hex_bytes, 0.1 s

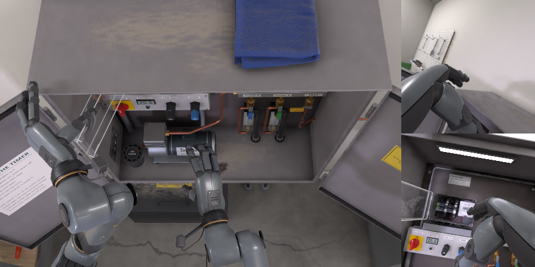R -90 1087 336, -44 56 70, 21 -69 69, 96, tips 17 -13 122, 29 107 123, 6 107 125, -18 107 121. L -314 775 377, 11 31 94, 88 41 -23, 96, tips 17 13 122, 29 -106 124, 6 -107 125, -18 -107 121. Camera 2251, -5 93 37, 100 6 0

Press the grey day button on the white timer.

done
